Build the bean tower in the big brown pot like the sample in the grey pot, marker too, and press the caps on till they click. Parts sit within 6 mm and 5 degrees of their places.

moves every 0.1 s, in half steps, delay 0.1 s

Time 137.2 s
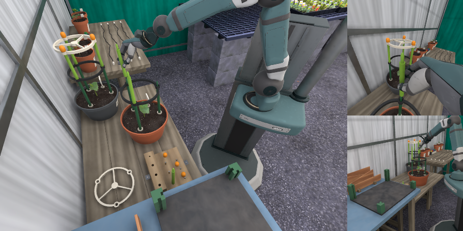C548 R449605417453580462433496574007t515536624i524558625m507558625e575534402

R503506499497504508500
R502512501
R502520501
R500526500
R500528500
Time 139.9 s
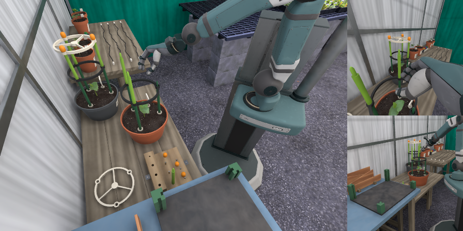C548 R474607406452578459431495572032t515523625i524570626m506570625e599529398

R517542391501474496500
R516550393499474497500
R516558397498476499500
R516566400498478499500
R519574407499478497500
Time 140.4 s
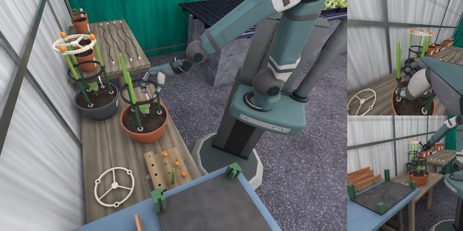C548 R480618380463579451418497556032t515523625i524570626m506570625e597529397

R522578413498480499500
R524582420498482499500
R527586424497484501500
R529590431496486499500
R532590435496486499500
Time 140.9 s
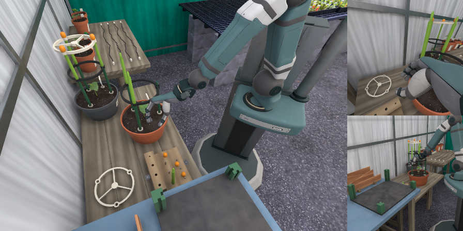C548 R486638359473579445409498542032t515523625i524570626m506570625e582532392

R534592441496486499500
R537594445497486501500
R539596449497488501500
R539596452498488499500
R540594455498488499500
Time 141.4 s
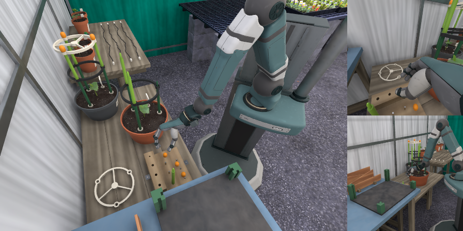C548 R495662345479577440405499531032t515523625i524570626m506570625e561541381

R541592457498488499500
R536580464498490499500
R528564468498490499500
R515540467500492500500
R503524463500492500500
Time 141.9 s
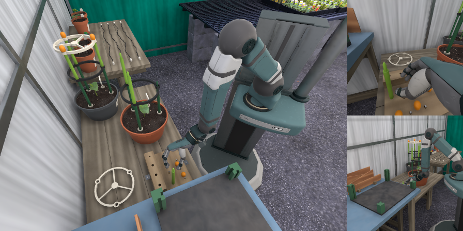C548 R504684335486577437402500522032t515523625i524570626m506570625e546558367

R497516462500492500500
R496512463500494500500
R497506476500496500500
hold
hold
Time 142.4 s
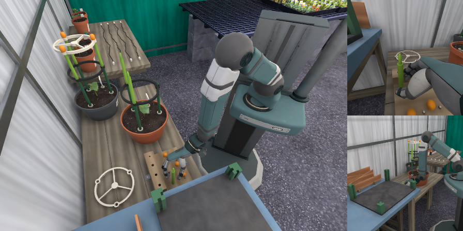C548 R504688327490577437401500516032t515523625i524570626m506570625e545562362

hold
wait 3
R498498499t500507500i500494500m500495500
hold
Rt500507500i500494500m500495500
Rt500505500i500494500m500495500
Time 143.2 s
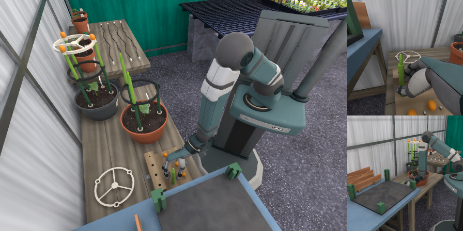C548 R504688326490577437401500516022t515529625i524565626m506566625e545562362

Rt500505500i500494500m500495500
Rt500505500i500494500m500495500
Rt500505500i500494500m500495500
Rt500501499i500498499m500495500
Rt500500499m500495500
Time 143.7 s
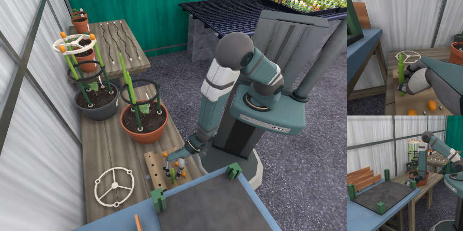C548 R504688326490577437401500516009t515534625i524558626m506558625e545562362

Rt500506499i499496499m500499500
Rt501512497i499494499m500499498
Rt501514497i499493499m500498498
Ri499493498m500496498
R500498500i498492497
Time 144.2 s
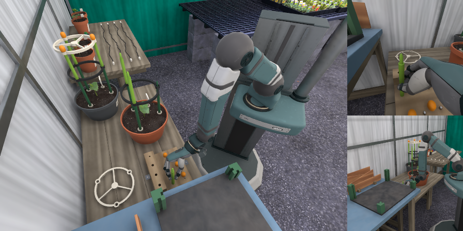C548 R504688326490577437401500516007t515536625i525558626m506558625e545562362

R498482499
R498464499t502512496
R500446500m500496498
R499436504
R491428518500504500500
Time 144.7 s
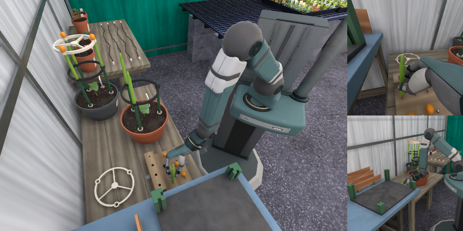C548 R504680326490577437401500516007t514536625i524557626m506558625e549556365

R483422532500508500500t502513496
R476414547500512500500m500495498
R472410556502514501500t503513496
R470408559502514501500i498492497
R469408561503514499500t503514495i498491497m499494497
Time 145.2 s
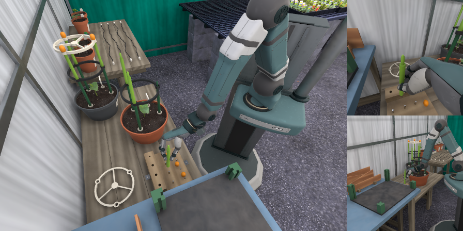C548 R499658337484577438403499525007t514536625i524557626m507558625e564540378

R469408564503516499500t503515495
R470408567503516499500
R470410567503516499500
R470410567503516499500
R472412570503516502500
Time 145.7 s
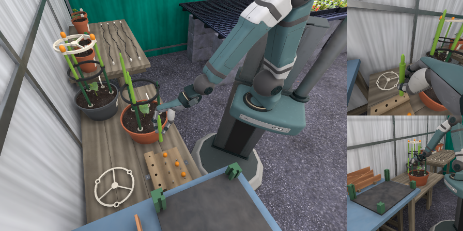C548 R491635353476578442407500538006t515536625i524557626m506557625e585531391

R474412572503516502500
R474414574503516499500
R476416575503516499500
R478418579503518499500
R481420583503518499500
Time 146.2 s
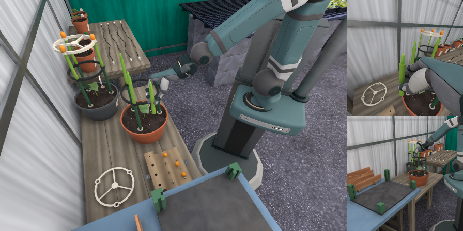C548 R484613371468579448414498550006t515536625i524557626m506557625e601529397

R484426588503518499500
R488432593503520499500
R497444602503522499500
R505458607502524501500
R515486604502524501500
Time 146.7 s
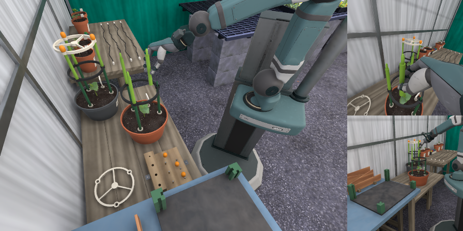C548 R481596394460581456424498565006t515536625i524557626m506557625e609529397

R520512595503522499500
R518532570503516499500
R514542541
R507546519500504500500
R503542509500502500500
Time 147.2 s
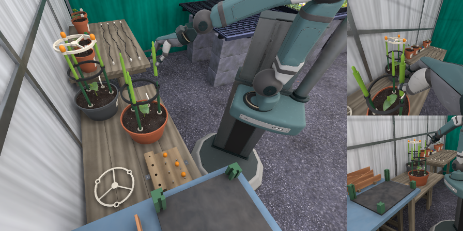C548 R485600411454581463434497575006t515536625i524557626m506557625e611529395

R501526503
hold
hold
R501500503
hold
R500500500
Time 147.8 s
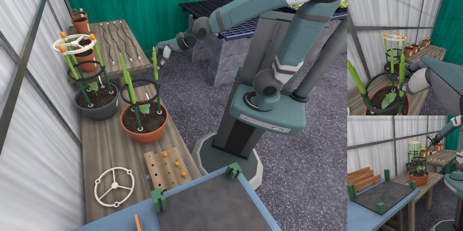C548 R485605412454581463434497575006t515536625i524557626m506557625e609529396

hold
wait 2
R502502501499502502500
R503506502497504501500
R504508501496504502500
R503508499496504502500
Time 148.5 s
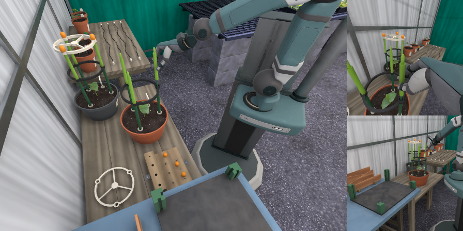C548 R485606412453580463435498576006t515536625i524557626m506557625e609529396

R503512499
R500520500
R500526500t504514495
R500528500
R500528500
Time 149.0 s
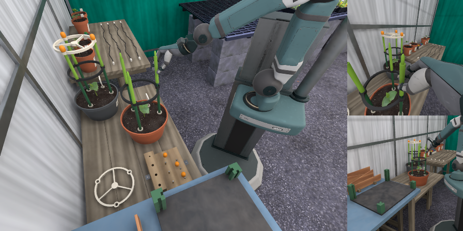C548 R486610412452579462436498577006t515536625i524557626m506557625e608529396

R497526501t503512496m500495498
R497516501t503510497i498492497m500496498
R500506500
hold
hold
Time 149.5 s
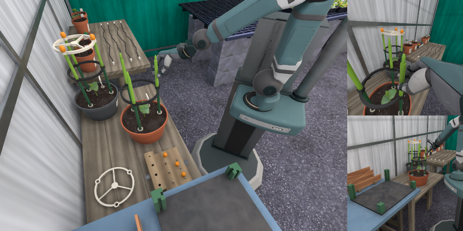C548 R485614412452579462436498577007t515536625i524557626m506557625e604529397

R499500502t502508498i499495498m500497499
R501500503t501503500i500498500m500499500
R502498504t500499500i500501500m500501500
R504496505500502500500t500497500i500503500m500503500
R509490511500504500500t500495500i500505500m500505500
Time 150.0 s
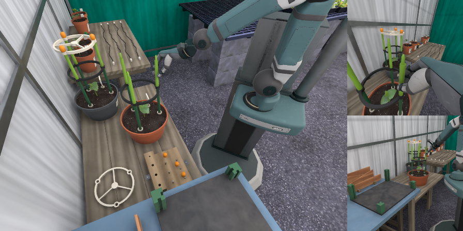C548 R486614413452579462436498577010t515534625i525558626m506558625e605529397

R516484520500506500500t500488499i499514499m500513500
R519480525500508500500t500491499i499511499m500510500
R519482525500508500500i499506499
R513488516
hold
